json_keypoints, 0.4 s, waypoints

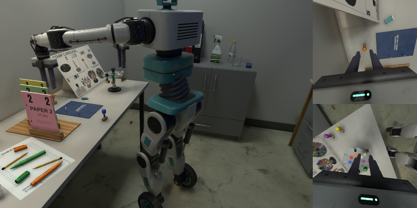R 449 4 938, 0 1 -100, -99 12 0, 32. L 554 452 878, 0 0 -100, -87 -50 1, 38. Base. Camera -627 837 1313, 60 -67 -44, -74 -68 2
{"right": {"points": [448.5, 3.3, 1058.3, 474.7, 0.9, 938.4, 423.5, 7.0, 938.2]}, "left": {"points": [554.2, 452.7, 998.2, 528.6, 437.9, 878.4, 578.6, 466.5, 878.0]}, "base": [0.0, 0.0, 0.000]}

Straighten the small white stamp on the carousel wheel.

{"right": {"points": [448.4, 3.1, 1058.5, 474.5, 0.8, 938.6, 423.4, 6.8, 938.4]}, "left": {"points": [554.3, 451.1, 984.7, 529.1, 437.5, 864.6, 579.3, 465.7, 864.7]}, "base": [-0.1, 0.0, 0.000]}
